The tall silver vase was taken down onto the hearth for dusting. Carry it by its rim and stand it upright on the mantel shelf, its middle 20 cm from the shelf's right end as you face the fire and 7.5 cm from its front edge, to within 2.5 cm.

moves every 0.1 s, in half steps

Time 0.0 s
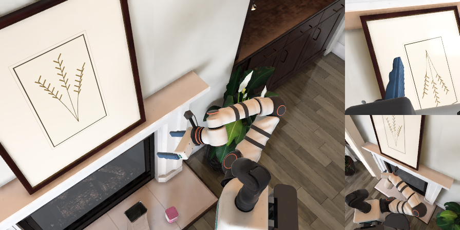C556 R509802432425557534456495410096e606772447

R497500497500500500491
R494504496497502499500
R492514496492504494487
R488524496485506493500
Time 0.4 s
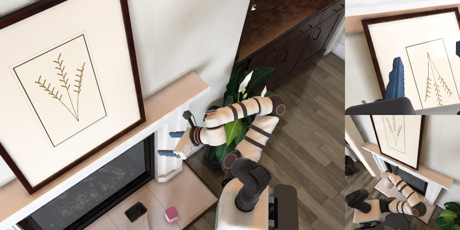C556 R509804432427561533454492412083e605771447

R482530496480508490494
R478536497474510488500
R475542496472512487495
R475546494470514487500
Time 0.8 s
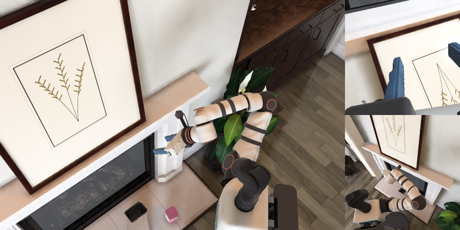C556 R505811432435571526447481417072e597769450

R474546492470514487494
R473546490468514488500
R473546490469514490494
R474548492469514490500
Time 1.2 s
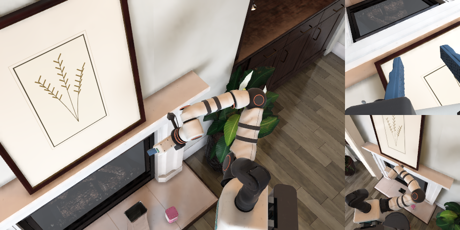C556 R499822431444582515436468430060e587768453

R474548492469514490494
R473546490469514490500
R473546490468514492495
R476546492468514492500
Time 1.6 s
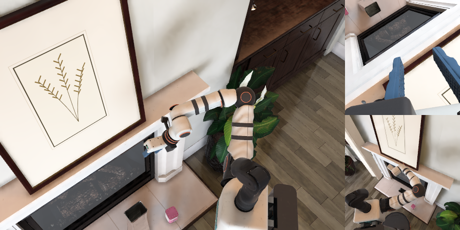C556 R492834430452588497425457449049e578771457

R476546492468516494494
R476546492468516494500
R476544493468516494494
R478544493469518496500
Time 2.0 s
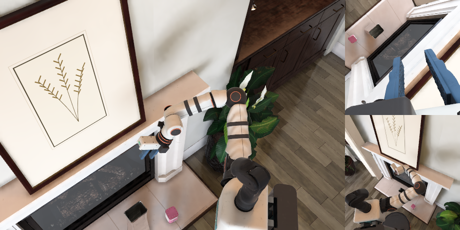C556 R487844429455587481417452471037e572778461

R478546493470518498497
R479546495470518498500
R482546496470520500500
R484544497470520500500
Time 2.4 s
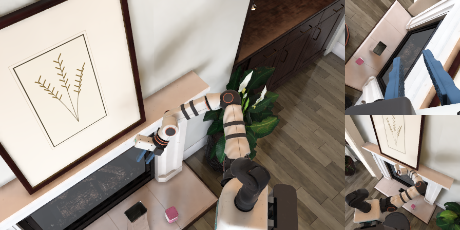C556 R483855429453582468414449496034e568786464

R484544497472522499500
R487544498473524501500
R489544500473524501500
R492542503475526500500
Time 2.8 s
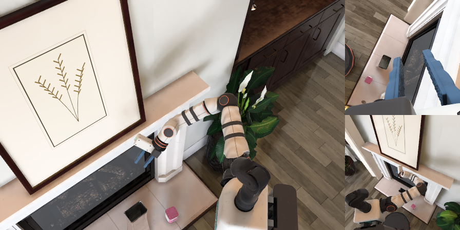C556 R480865429446574460416451522034e567794467

R493542505477528502500
R498540507479528501500
R501538508481530500500
R504536511483532500500
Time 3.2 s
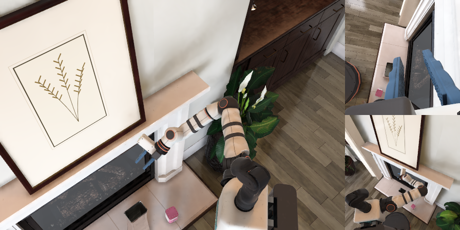C556 R480872431438568460422456545034e570802468

R508534512485532499500
R514532514484532497500
R517530517486534496500
R517528517486534496500
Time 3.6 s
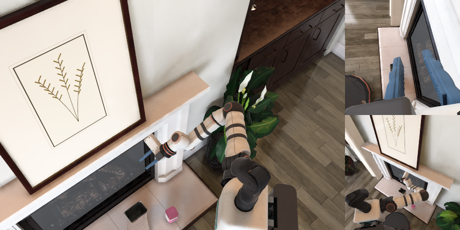C556 R483881436430565470438465571034e576811468

R517524519486534496500e546548492
R520524521488534496500e557558486
R523524517487532494500
R522522515488534496500
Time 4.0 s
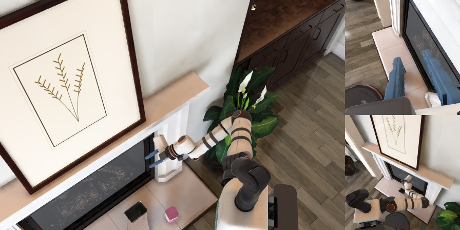C556 R488886440426564482458476587034e587822466

R519522517488534496500e554576462
R514524514488534496500e558602441
R511526507487532498500e544606427
R506528506487534498500
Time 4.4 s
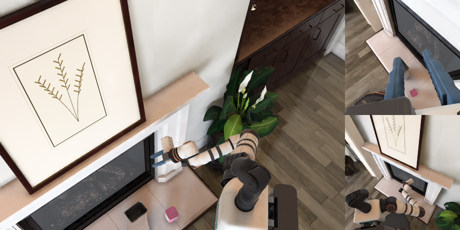C556 R491892444424565495481486597034e599842454

R500530506487534498500
R495532504487534498500
R492534501489536500500
R489536498489536500500
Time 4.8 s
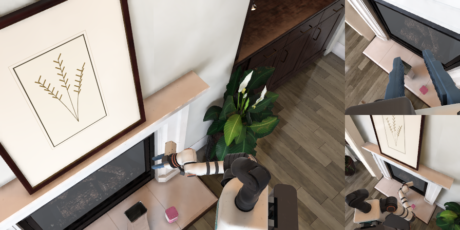C556 R490899445425565509508495600034e599862432

R485534493488534502500
R480534492489534504500
R480536490491536503500
R476536487491536503500
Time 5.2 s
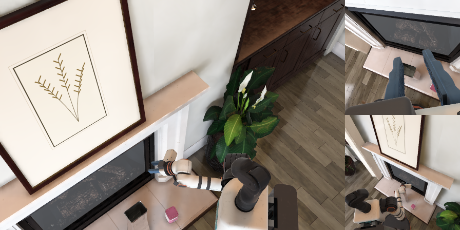C556 R486907443427565523534504594034e591871411

R475534483491536505500
R474532481492534507500
R474528481494532506500
R478524485496526506500
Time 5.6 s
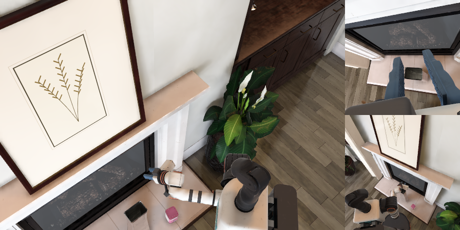C556 R481913440432563536554511583034e581874397

R482520485496520506500
R487514488497516503500
R490510491497512503500
R494506494
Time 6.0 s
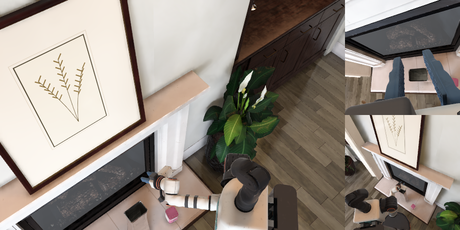C556 R478917437435562543564515575034e576873393

hold
hold
hold
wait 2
R501500496
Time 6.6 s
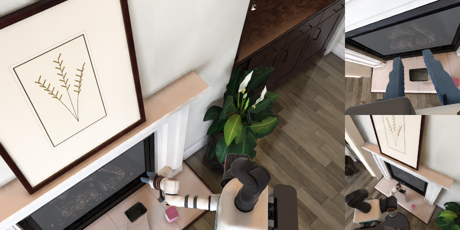C556 R478917437435562543564515575034e576873393

hold
hold
hold
hold
R499506498e500508500
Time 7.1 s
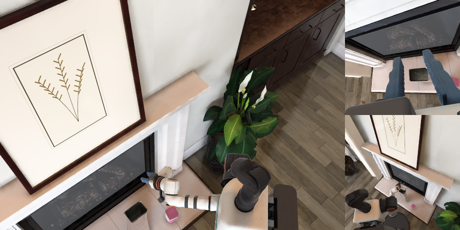C556 R478917437435562543564515575034e576873392

R499514498e500516500
R499520498e500522500
R499526498e500528500
R499534498e500536500
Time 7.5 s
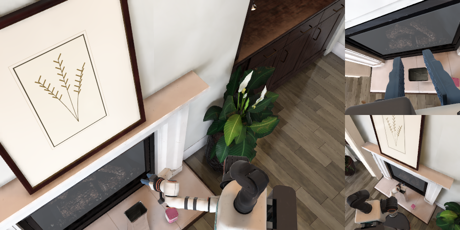C556 R478922437435562543564515575034e576878392

R500540500e500540500
R500546500e500542500
R499550498e499542503
R499548498e498540501
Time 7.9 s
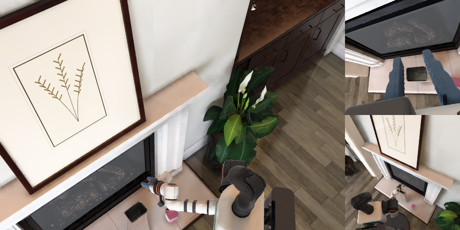C556 R478933437435562543564515575034e576887393

R501544497e500540500
R501540497e500540500
R501538497e499540498
R499536498e499540498
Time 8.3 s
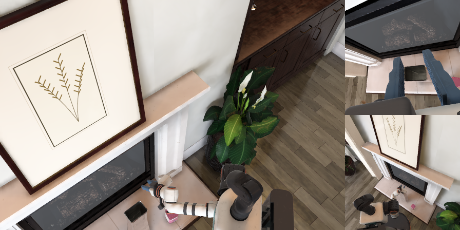C556 R478942437435562543564515575034e576896393

R499538498e499540498
R499540498e498540501
R499540498e500540500
R500538500e500540500
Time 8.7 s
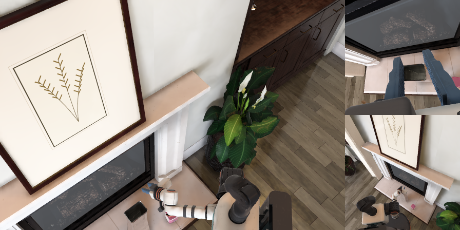C556 R478951437435562543564515575034e576905393

R500540500e500540500
R499540498e500540500
R499538498e499540498
R501540497e500540500
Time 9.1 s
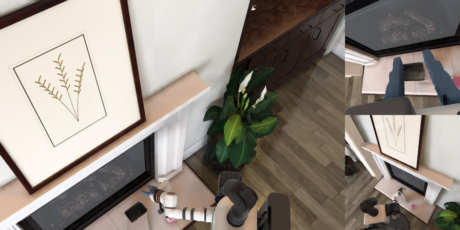C556 R478960437435562543564515575034e576914393

R501542497e500540500
R499540498e500540500
R500538500e500540500
R500536500e500540500
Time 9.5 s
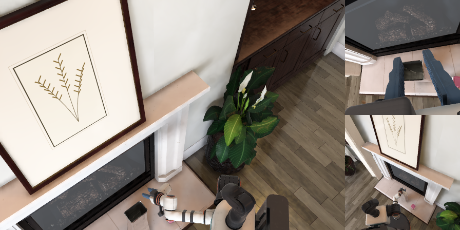C556 R478969437435562543564515575034e576923393

R499540498e500540500
R499540498e499540498
R499538498e499540498
R501540497e500540500
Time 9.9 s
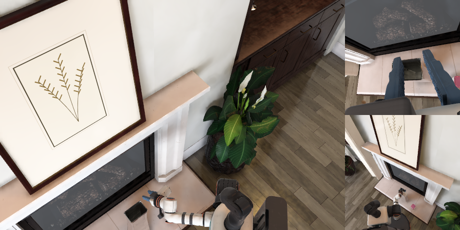C556 R477977437435562543564515575034e576932393

R502538499e500540500
R500538500e500540500
R499540498e498540501
R499540498e499540498
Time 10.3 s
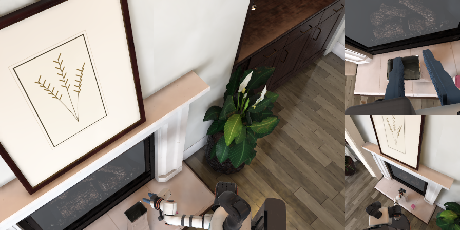C556 R478986437435562543564515575034e576940393

R499540498e500542500
R500540500e500542500
R500542500e500542500
R499542498e500542500
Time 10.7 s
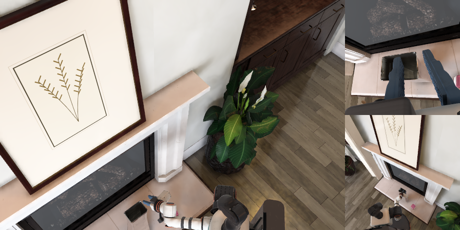C556 R478996437435562543564515575034e576950393

R499542498e499542498
R501540497e499542498
R502538499e499542498
R500532500e499542498
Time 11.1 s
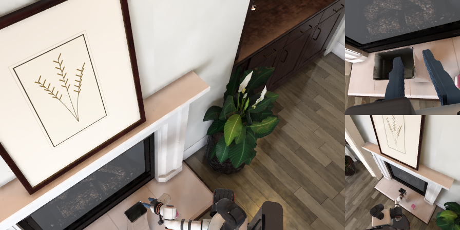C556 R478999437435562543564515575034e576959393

R500524500e499534498
R499518498e499522498
R499512498e499510498
hold
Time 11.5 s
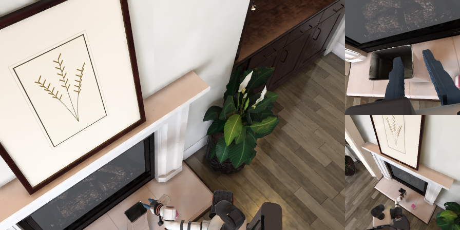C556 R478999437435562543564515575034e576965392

hold
R499502498500502500500
R493516498503508501500
R485532495503514503500
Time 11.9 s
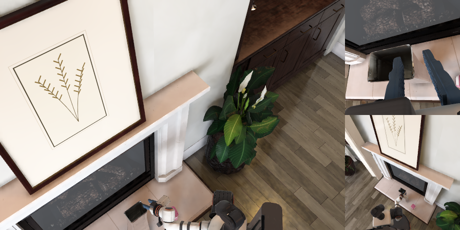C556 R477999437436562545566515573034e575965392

R478544497503518503500
R475550502503520503500
R479550512503516503500
R485544518503512503492
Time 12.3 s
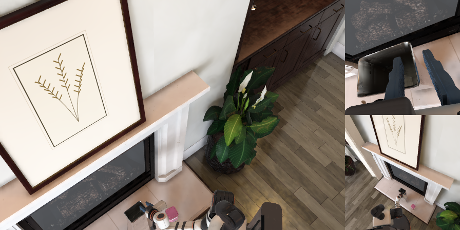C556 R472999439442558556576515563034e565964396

R494536519
R501528515498502501472
R505516509
hold
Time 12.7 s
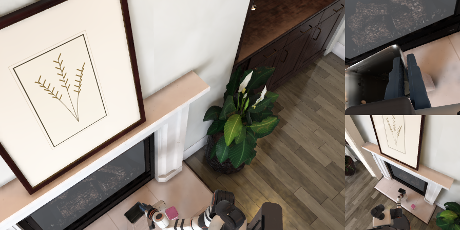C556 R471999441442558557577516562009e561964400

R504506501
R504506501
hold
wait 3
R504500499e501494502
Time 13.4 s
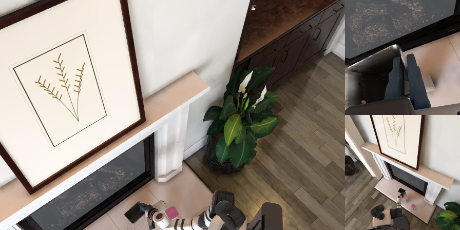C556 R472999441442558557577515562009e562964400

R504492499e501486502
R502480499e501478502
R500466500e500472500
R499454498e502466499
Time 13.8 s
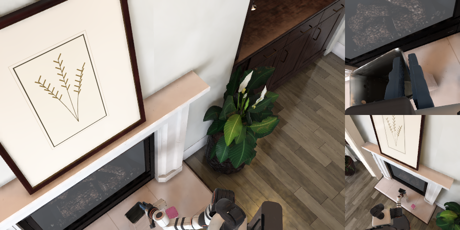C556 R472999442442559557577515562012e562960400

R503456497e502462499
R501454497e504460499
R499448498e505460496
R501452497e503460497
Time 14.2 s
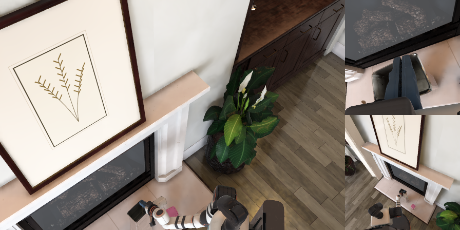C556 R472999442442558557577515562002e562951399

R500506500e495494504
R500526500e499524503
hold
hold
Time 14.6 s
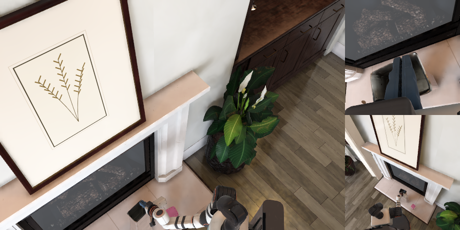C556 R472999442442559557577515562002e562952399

hold
R502500499500494500532
R503502503500488500500
R506504504499486498500
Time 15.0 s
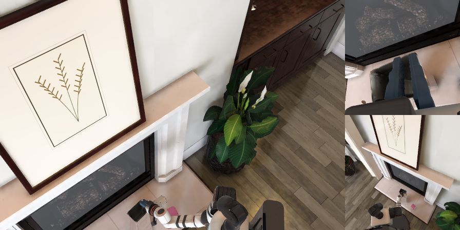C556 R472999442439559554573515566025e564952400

R506504504499486498500
R508504504500488500500
R508504504500492500500
R505502502
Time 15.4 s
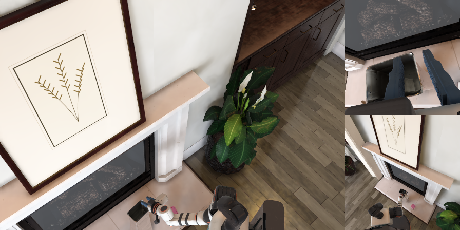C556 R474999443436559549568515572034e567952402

R503500501
hold
hold
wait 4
R499498498e504512494
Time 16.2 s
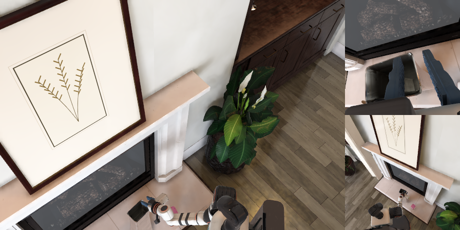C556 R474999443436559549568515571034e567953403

Re509522490
R500498500e511528490
Re511530490
Re511534488
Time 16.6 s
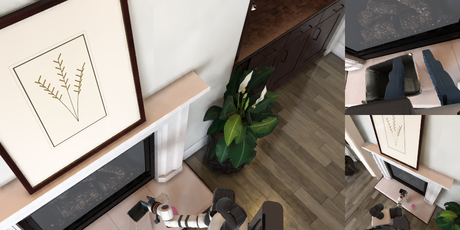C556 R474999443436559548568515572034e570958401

Re509536488
Re509538488
Re507540489
Re507540489
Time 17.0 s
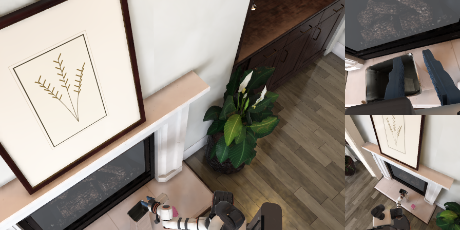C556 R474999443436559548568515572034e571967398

Re505540490
Re503540490
Re501540491
Re499536492
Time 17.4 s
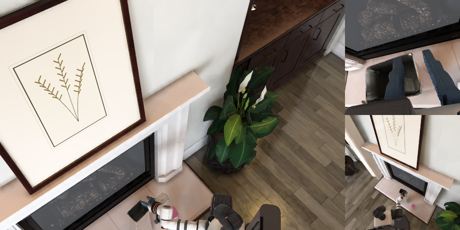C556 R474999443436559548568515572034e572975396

Re500532494
R500500500e499526496
Re499522496
R499502498
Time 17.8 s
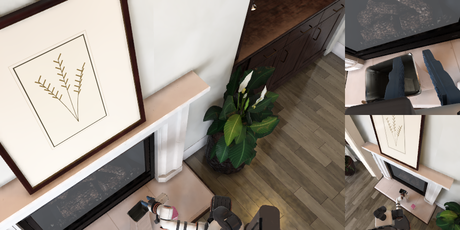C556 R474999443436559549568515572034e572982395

Re499510498
hold
hold
hold
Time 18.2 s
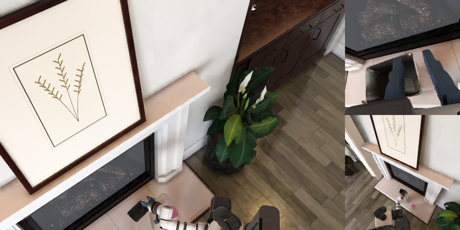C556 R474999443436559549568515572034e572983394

R500504500
R498518501
R497532503
R498540505
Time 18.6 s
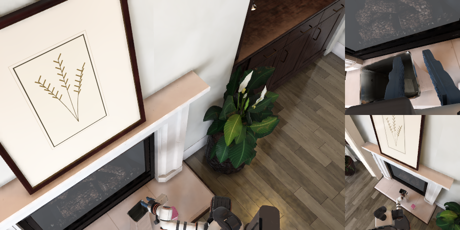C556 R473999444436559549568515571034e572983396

R500544506500500500492
R502538506
R504528505500500500466
R503514503
